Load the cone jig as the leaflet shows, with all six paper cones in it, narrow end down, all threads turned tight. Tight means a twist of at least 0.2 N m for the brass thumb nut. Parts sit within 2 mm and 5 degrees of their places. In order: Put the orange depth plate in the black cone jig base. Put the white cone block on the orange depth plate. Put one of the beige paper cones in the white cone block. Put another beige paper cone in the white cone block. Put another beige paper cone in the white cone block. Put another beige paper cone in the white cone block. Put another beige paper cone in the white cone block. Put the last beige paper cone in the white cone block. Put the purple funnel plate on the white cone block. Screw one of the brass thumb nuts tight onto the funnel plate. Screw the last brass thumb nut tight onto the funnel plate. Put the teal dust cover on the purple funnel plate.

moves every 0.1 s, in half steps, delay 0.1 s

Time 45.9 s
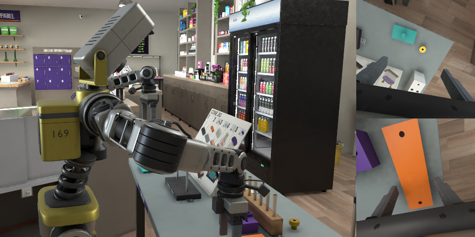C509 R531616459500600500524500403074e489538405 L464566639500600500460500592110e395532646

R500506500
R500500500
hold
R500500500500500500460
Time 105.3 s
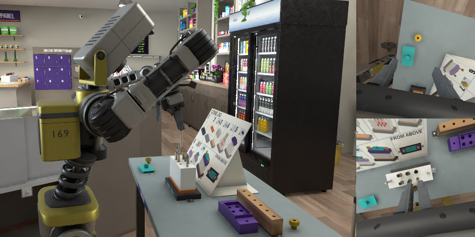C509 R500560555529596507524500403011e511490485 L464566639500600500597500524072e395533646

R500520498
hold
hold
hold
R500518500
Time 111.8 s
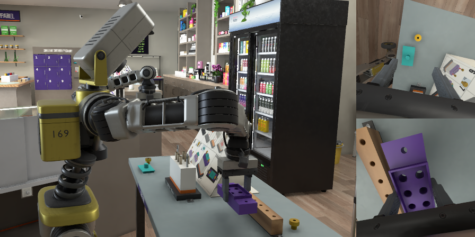C509 R542600501500600500403500475056e519525435 L464566639500600500597500524072e395533646

R460422562
R452436575
R445448583
R443454585e514460577
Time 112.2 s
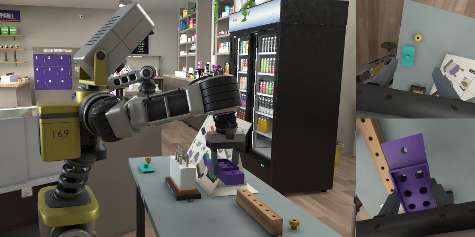C509 R533584515500600500403500475056e521517443 L464566639500600500597500524072e395533646

R445456587e509460583
R445456587e505466584
R443456587e499468584
R443454587e493468586
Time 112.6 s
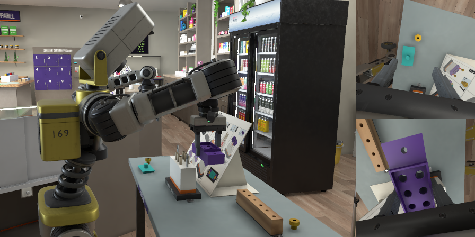C509 R520575534500600500403500475056e523509460 L464566639500600500597500524072e395533646

R445456587e487470587
R445456585
R445472583
R447502579
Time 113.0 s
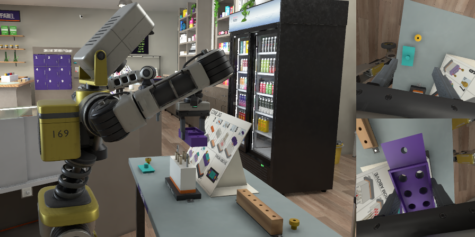C509 R508566552500600500403500475056e520502479 L464566639500600500597500524072e395533646

R461530560
R482548531
R498544508
R500522500500502500500
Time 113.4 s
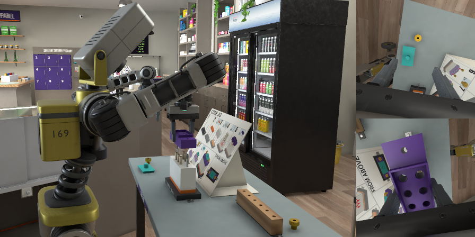C509 R501573563499600500403499475056e518504493 L464566639500600500597500524072e395533646

R500504500
R500498500500500500500
hold
hold
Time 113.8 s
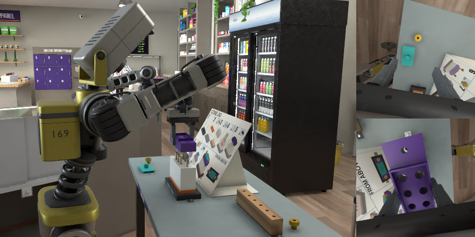C509 R501574563500600500403500476056e518506494 L464566639500600500597500524072e395533646

R500510498
R500520498
R500524498
R500522500
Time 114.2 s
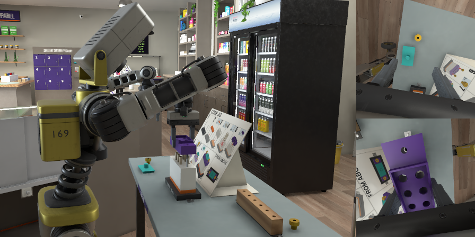C509 R502577563499600500403499476056e519507494 L464566639500600500597500524072e395533646

R500522500
R500524500
R500528500e502506504
R500530500
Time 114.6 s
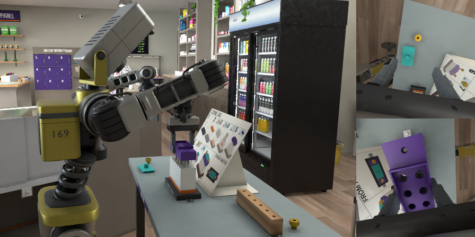C509 R501583563499600500403499476056e520509495 L464566639500600500597500524072e395533646

R500528500
R500526500
R500516498
hold
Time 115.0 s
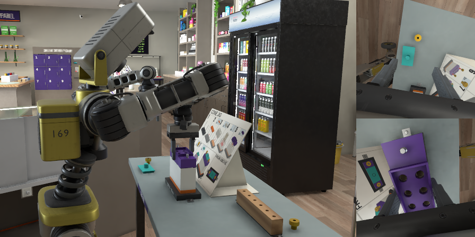C509 R501589563500600500403500476056e520511496 L464566639500600500597500524072e395533646

hold
R500502500500500500516
hold
hold
hold
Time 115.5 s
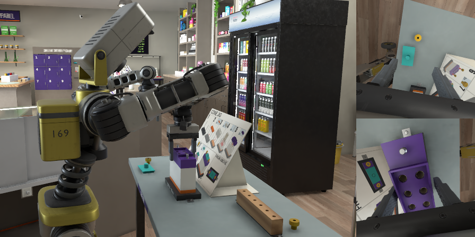C509 R501589563500600500403500476072e520512496 L464566639500600500597500524072e395533646

R500484500
R500456500
R508432492500496500500
R521418479500490500500
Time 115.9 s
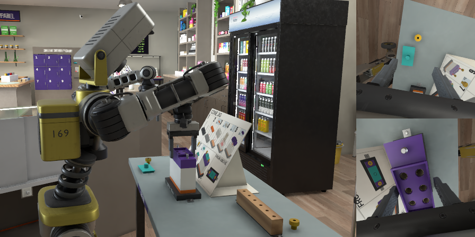C509 R501585563500600500403500476072e520510495 L464566639500600500597500524072e395533646

R538432464500480500500
R557468447500470500500
R568504436500466500500
R572526432500464500500e518524429
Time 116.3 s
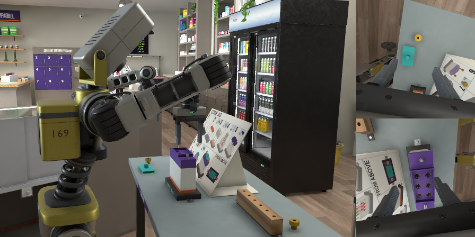C509 R509572555500600500407500462072e521506484 L464566639500600500597500524072e395533646

R572534432498464500473e514524433
R570536434498464500500
R570536434500464500500
R572536432500464500500
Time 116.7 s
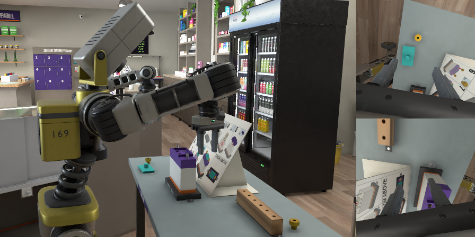C509 R525578541500600500421500439045e525512469 L464566639500600500597500524072e395533646

R572534432500464500500
R570534434500464500500
R570536434500464500500
R572536434498464498500e494520460
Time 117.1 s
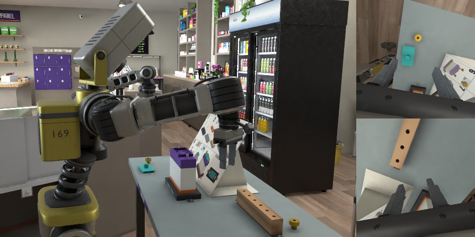C509 R540586526499600500440500420045e526519456 L464566639500600500597500524072e395533646

R572534434500462498500
R570534434500462498500
R570534432500464500500
R572534434500464500500
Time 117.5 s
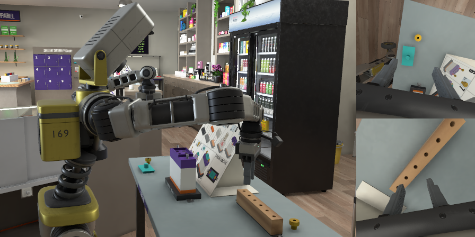C509 R556593512500600500464500407045e524525448 L464566639500600500597500524072e395533646

R572534434500464498500
R570534434500464498500
R566532438500466500500
R559530443498468500500
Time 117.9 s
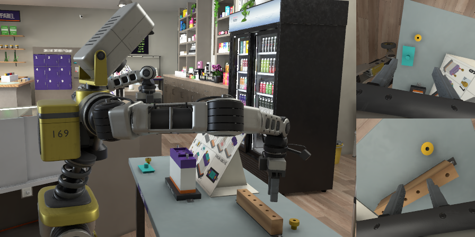C509 R571601497500600500490500401045e524531444 L464566639500600500597500524072e395533646

R547524457498474498500
R532514470500482498500
R519506483
hold
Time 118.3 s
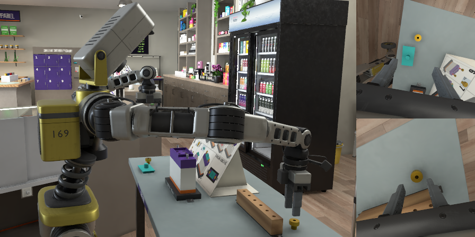C509 R581606487500600500509500400045e525535446 L464566639500600500597500524072e395533646

hold
hold
R500500500500498500500
R500504500
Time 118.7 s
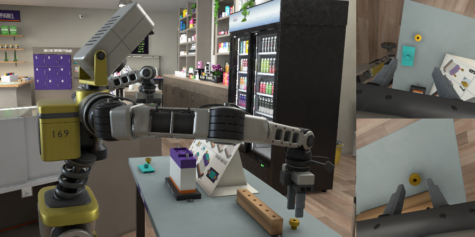C509 R582606486500600500510500400045e525535446 L464566639500600500597500524072e395533646

R500522502
R502540502e504512508
R502544502e505510512
R500536500e502510508
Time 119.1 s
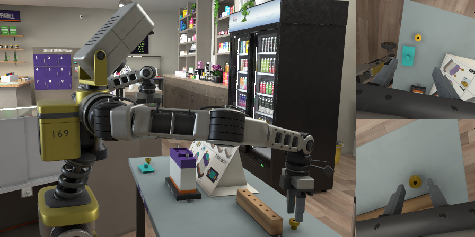C509 R583611487500600500511500401045e525537447 L464566639500600500597500524072e395533646

R500520500e500512502
Re500506500
hold
hold
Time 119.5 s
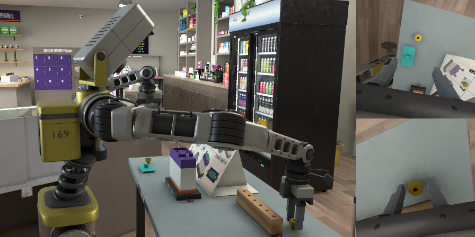C509 R583616487500600500511500401045e526539448 L464566639500600500597500524072e395534646

R500500500500500500460
R500500500500500500460
R500500500500500500461
hold
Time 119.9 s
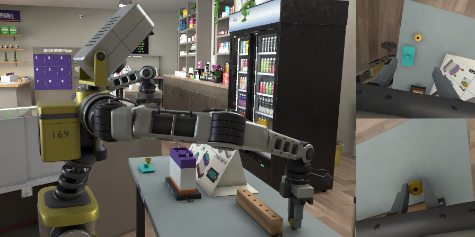C509 R583616487500600500511500401027e526539448 L464566639500600500597500524072e395534646

R498494500
R498470500
R496442504500498500500
R479426519500488500500
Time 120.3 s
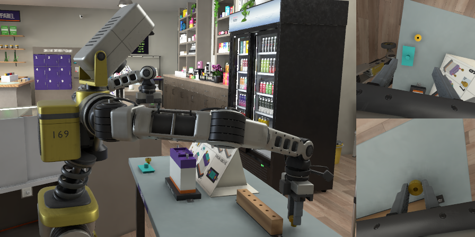C509 R582611487500600500511500401027e525537447 L464566639500600500597500524072e396534646

R458426532500478500500
R441442545500470500500
R433462550500466500500
R431472554500462502500
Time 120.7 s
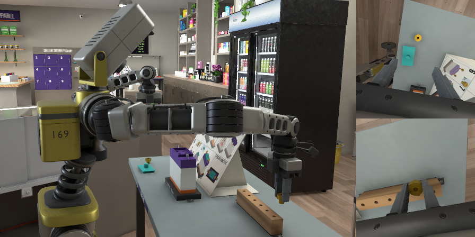C509 R573598494501600500528500404027e523530443 L464566639500600500597500524072e396534646

R431472552500462502500e498478502
R431472554500464502500
R429472554500464500500
R429472554500462500500
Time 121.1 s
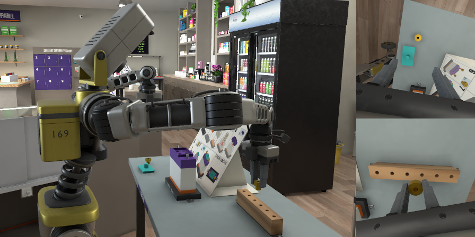C509 R558592506500600500554500416027e523526443 L464566639500600500597500524072e395533646

R431472554500462502500
R431472554500462502500
R431472554500462500500
R431470554500464500500e506476536
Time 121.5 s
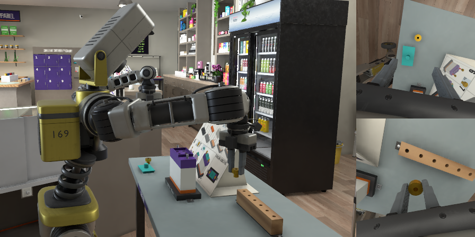C509 R542586518500600500575499434027e524523447 L464566639500600500597500524072e395534646

R431472554500464502500e506472542
R431472554500464502500
R429472554500462500500
R431472552500462500500
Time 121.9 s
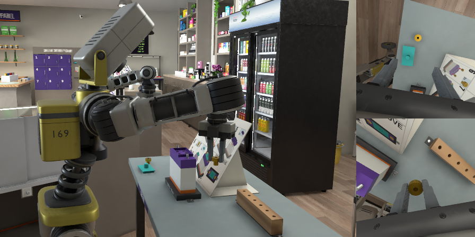C509 R527579529500600499590500457027e525518456 L464566639500600500597500524072e395533646

R431472552500464502500
R431470554500464502500
R433474552500464500500
R448490541500472500500
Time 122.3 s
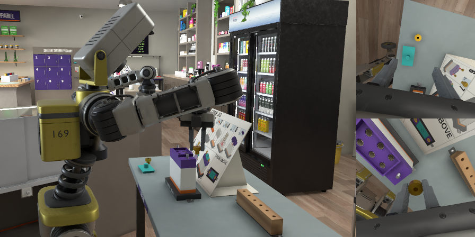C509 R512573541500600499599500484027e526514469 L464566639500600500597500524072e395533646

R464506526502482502500e496494534
R483508513502490502500e499500516
Re500500504
hold
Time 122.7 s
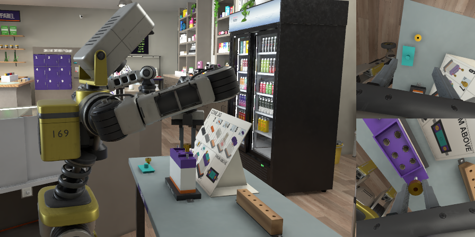C509 R505574546500600500600500497027e525513477 L464566639500600500597500524072e395533646

R500500500
hold
R500502500500496500500
R500506500500490500500
R500506500500488500500
